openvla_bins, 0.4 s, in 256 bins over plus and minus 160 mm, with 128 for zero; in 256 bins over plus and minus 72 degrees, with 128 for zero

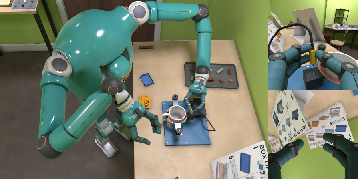R 61 166 948, 57 74 36, 59 -67 44, 36, tips 0 -27 146, 12 26 147, -12 26 147. L 281 94 1270, -34 80 -50, -94 -27 20, 6, tips 0 11 144, 12 -11 146, -12 -12 146. Base. Camera 1262, -2 -55 -84

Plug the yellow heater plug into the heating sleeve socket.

128 128 128 128 128 128 73 128 128 128 128 128 128 128 128 128 130 130 137 128 126 129 0 128 128 128 128 128 128 128 128 128 128 128 128
